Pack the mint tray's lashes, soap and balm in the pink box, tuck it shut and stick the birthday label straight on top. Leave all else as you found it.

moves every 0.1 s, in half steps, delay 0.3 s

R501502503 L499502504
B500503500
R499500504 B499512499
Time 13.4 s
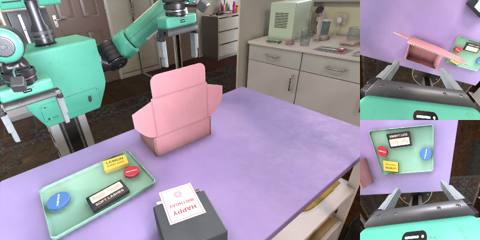C530 R406576381499600500425499434110e322532348 L497551431500600500425500434110e503510527

B498525498
B497537498
R507500507 B495548497
B494555496
B493560495
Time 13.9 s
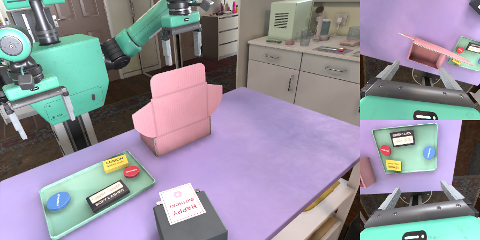C530 R411576386499600500425500434110e325533352 L502551435501600500424500435110e507510531

B492563495
B493564495
B496563497
B497560499
B499552498
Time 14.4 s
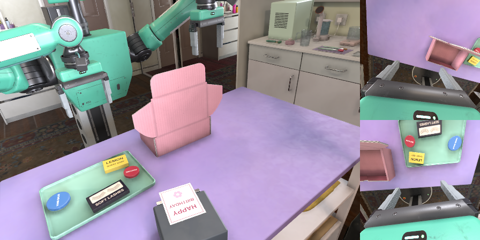C530 R431575410499600500424499435110e343534374 L523551458500600499423500436110e528510548

B499543498
B498533499
B498521499
B500509499
hold
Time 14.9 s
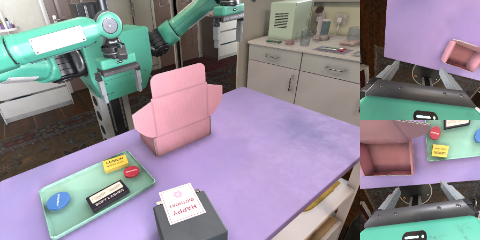C530 R451575428499600500423499436110e362534395 L543551475500600500423500436110e550510566

hold
hold
hold
hold
hold
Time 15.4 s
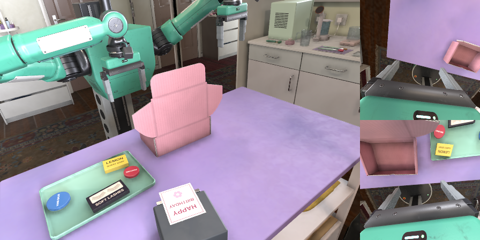C530 R453576430499600500423499436110e366534399 L545551477500600500423500437110e554510569

hold
R492516480500504500497
R484532456500510500491
R477546434501514498500
R473554422499516497494
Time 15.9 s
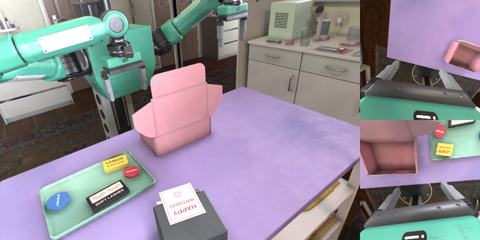C530 R453576430499600500423499436110e366534399 L546551477500600500423500437110e554510570

R471558418498518499500
R472558416500518500495e458530501
R472558416500518500500e464524503
R472556419498518499497
R477546434498514499500
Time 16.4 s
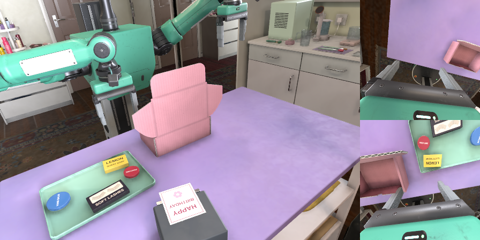C530 R448588413500600500415500447095e356544398 L546551477500600500423500437110e554510570

R482534452498510499500
R491518474498506499500
hold
hold
hold
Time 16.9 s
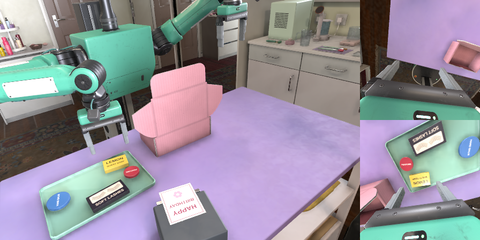C530 R442601392500600501409501460087e348550399 L546551477500600500423500437110e554510570

hold
hold
R499500504
hold
R501502503
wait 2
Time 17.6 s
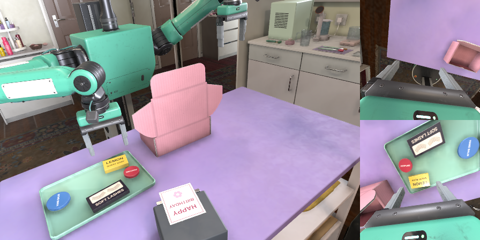C530 R442602392501600500408501460087e347551399 L546551477500600500423500437110e554510570

R502524501500500500496
R503546502499500502493
R504560501
R504560501500498500500
R502554501e507512497
R499542502
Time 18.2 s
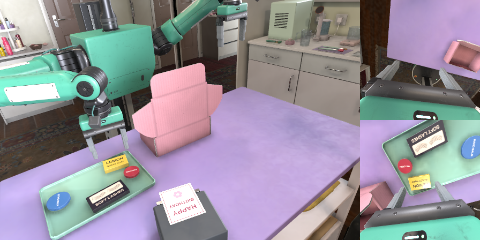C530 R442605392500600500408500460080e348553398 L546551477500600500423500437110e554510570

R499522502
hold
hold
R499500502500500500491
hold
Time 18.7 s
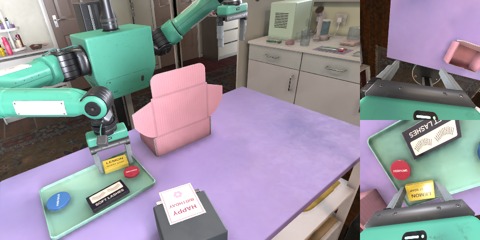C530 R443619392500600500409500459080e349556398 L546551477500600500423500437110e554510570

hold
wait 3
R501470503
R502436508
R508412532500498500500
R515406553500496500500e519458501
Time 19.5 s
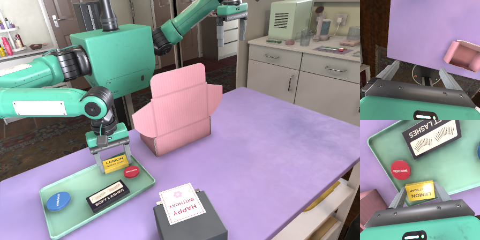C530 R443619392500600500409500459073e349556398 L546551477500600500423500437110e554510570

R533414570500494500500e537452498
R550428579500492500500e561454495
R574458581500492500500e585464492
R590486577500494500500e604472492
R600500574500494500500e618480497
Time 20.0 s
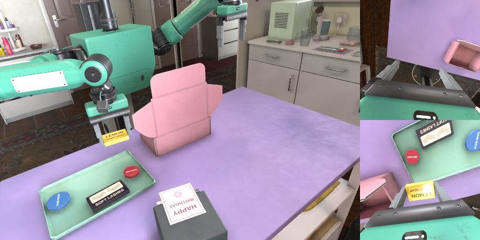C530 R446597402500600500410500457073e352548398 L546551477500600500423500437110e554510570

R598504570500494500500e616484503
R581506559500494500500e597488507
R559504544
R530504523501498498500
R507502507
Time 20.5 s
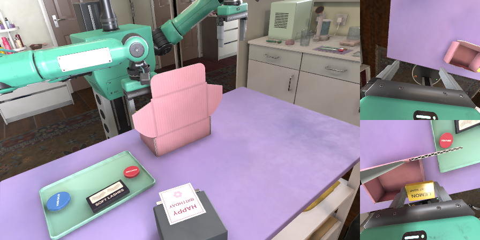C530 R467591421500600500413500451073e380541398 L546551477500600500423500437110e554510570

R497502501
hold
hold
hold
hold
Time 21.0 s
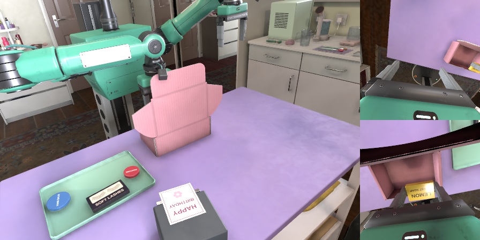C530 R478592429500600500414500449073e389540399 L546551477500600500423500437110e554510570

R497502501
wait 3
R498526499
R500552500
R500572500
R499580502
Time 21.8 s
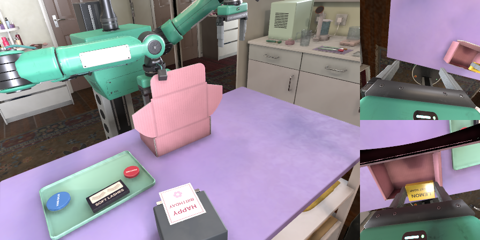C530 R478592429500600500414500449073e389540399 L546551477500600500423500437110e554510570

R497578501e505528496
R499568502
R499552502
R499538502
R498522499
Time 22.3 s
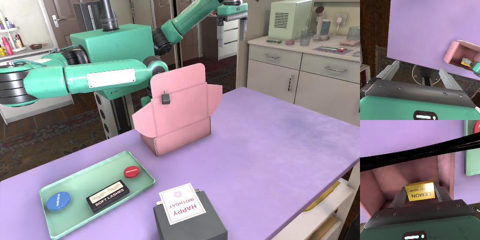C530 R478612429500600500414500449073e390549397 L546551477500600500423500437110e554510570

R498508499500500500507
hold
R499502502
R499500502
hold
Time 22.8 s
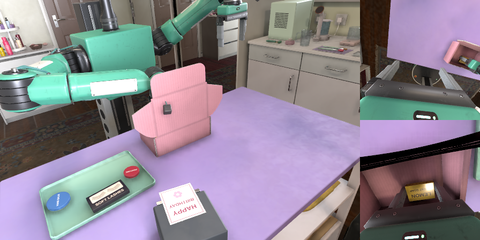C530 R478619429500600500414500449080e390553397 L546551477500600500423500437110e554510570

hold
R497470501
R497438501
R496414502
R491408499498500499504
R464422478497498498500e457460503
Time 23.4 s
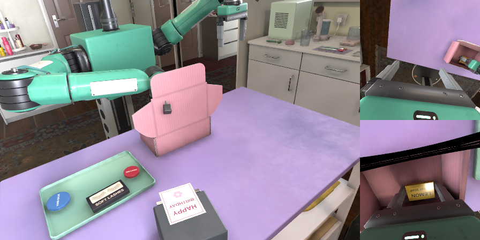C530 R478617429500600500414500449080e390552397 L546551477500600500423500437110e554510570

R434442458495496497507e423470499
R410462444493496496500e397488499
R401478436492494494505e385502503
R402488427491494496500e385510507
R410490418491494496505e393514513
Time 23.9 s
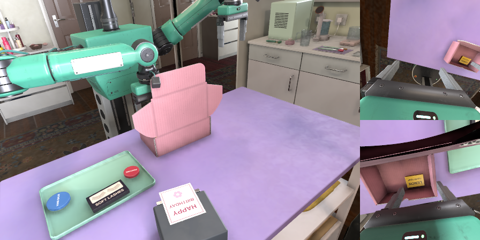C530 R471595424502600498415500448088e380542397 L546551477500600500423500437110e554510570

R422494407489496495500e405518516
R432498399490496493505e421520517
R450506392490494493500e442518514
R467518387489494495505
R490532385489494495500
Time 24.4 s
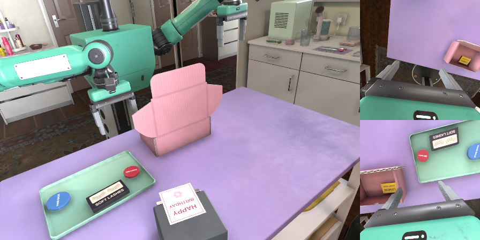C530 R447591402508599490417500444098e350545399 L546551477500600500423500437110e554510570

R510542391490496493500
R522544414492496494500
R524536439492496497500
R516518470
R507506493
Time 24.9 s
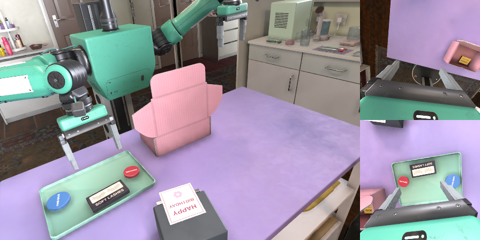C530 R441597371514597483421501439108e341552401 L546551477500600500423500437110e554510570

hold
hold
hold
hold
R503500502
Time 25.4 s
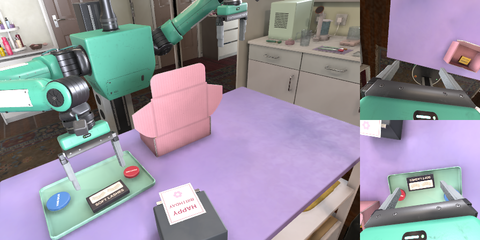C530 R444602363516597480422500438108e345553399 L546551477500600500423500437110e554510570

hold
hold
hold
R499522502
R499546502
R500558500e504510498
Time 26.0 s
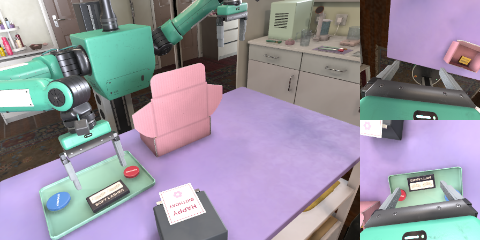C530 R445602363516597480422500438108e345553399 L546551477500600500423500437110e554510570

R500558500
R500550500
R499540502
R499522502
hold
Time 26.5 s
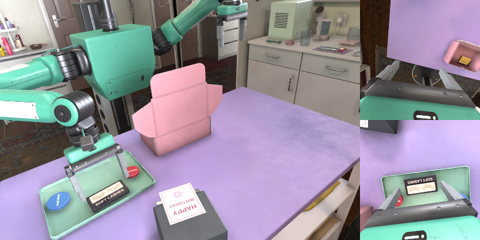C530 R445613363516597480422500438108e345556399 L546551477500600500423500437110e554510570

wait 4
R499500502
hold
hold
R499502502500500500492
hold
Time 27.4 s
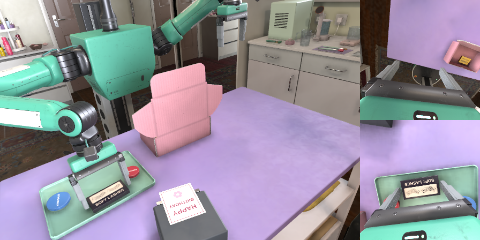C530 R445618363516597480422500438108e345558399 L546551477500600500423500437110e554510570

hold
R499500502
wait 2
R499468504
R497434512
R485414540500502500500
R474410572500504500500
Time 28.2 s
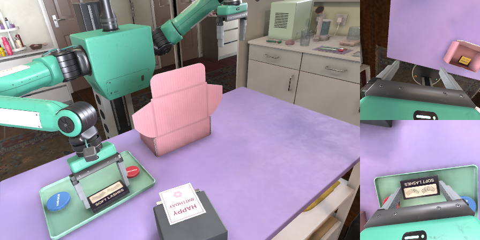C530 R444618363516597480422500438100e345558399 L546551477500600500423500437110e554510570

R475418594500506500500
R488432608500506500500e483468511
R514458615500506500500e512468501
R538480619502506501500e541472489
R560494615502504501500e573470481
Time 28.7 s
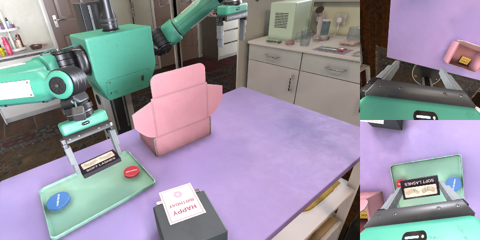C530 R440597376516597479420500440100e339552402 L546551477500600500423500437110e554510570

R578500603502504501500
R597504582502506501500
R612504563501506498500
R623504546501506498500e639476494
R620504537500504500500e632476504
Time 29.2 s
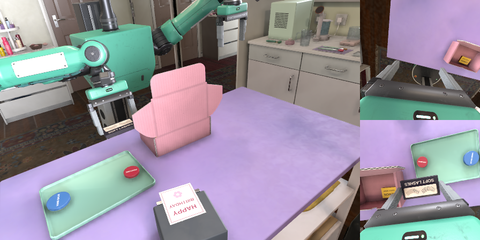C530 R451590405514597478417500444100e351545399 L546551477500600500423500437110e554510570

R602502527500504500500
R576502520
R541502511
hold
R497500501
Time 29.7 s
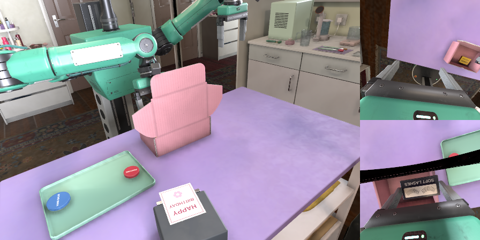C530 R482591418512597478414499449100e386539398 L546551477500600500423500437110e554510570

hold
hold
hold
R497502501
R496502499
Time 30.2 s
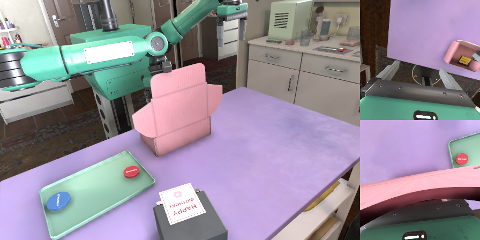C530 R487591420513597478414500449100e392539399 L546551477500600500423500437110e554510570

hold
hold
hold
R500526500
R501552498
R501572498
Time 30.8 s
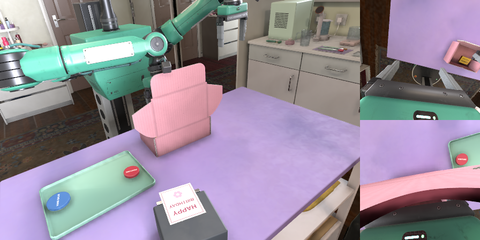C530 R487592420513597478414500449100e391539399 L546551477500600500423500437110e554510570

R500580500
R499578502
R499568502
R499554502e504518498
R497538501
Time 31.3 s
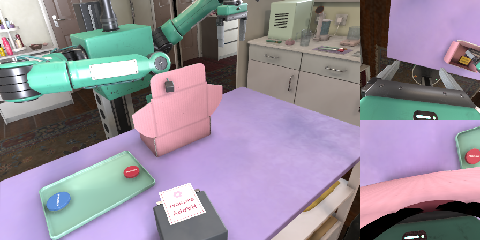C530 R487608419513597478414500449100e392546398 L546551477500600500423500437110e554510570

R497520501
R499508502498500499507
hold
hold
R498500499
